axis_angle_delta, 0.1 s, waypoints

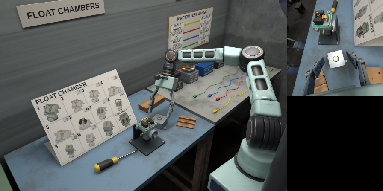R 507 65 81, -22 45 -87, 90 43 -1, 88. Base. Camera -198 622 719, 71 -47 -52, -56 -82 -3

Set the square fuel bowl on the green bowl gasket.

position: 0.0 -0.1 -0.4; rotation: -0.59 -0.20 -0.79 0.2
base: 0.0 -0.1 0.0
